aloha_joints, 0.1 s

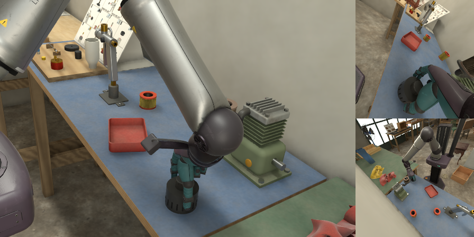R joints 1 47 -44 110 74 73 -149, 428 -127 19, 0 0 -100, 48 88 0, 77, tips 15 1 124, 24 93 126, 6 92 126, -10 41 66, -21 39 60. Torso joints 647. Camera 11 -554 507, 59 65 -48, 77 -63 8
[0.021, 0.819, -0.764, 1.920, 1.297, 1.277, -2.602, 0.80, 0.015, 0.001, 0.124, 0.024, 0.093, 0.126, 0.006, 0.092, 0.126, -0.010, 0.041, 0.066, -0.021, 0.039, 0.060, 0.647]

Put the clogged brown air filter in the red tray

[-0.044, 0.784, -0.859, 1.923, 1.280, 1.336, -2.555, 0.80, 0.015, 0.001, 0.124, 0.024, 0.093, 0.126, 0.006, 0.093, 0.126, -0.010, 0.041, 0.066, -0.021, 0.039, 0.060, 0.646]
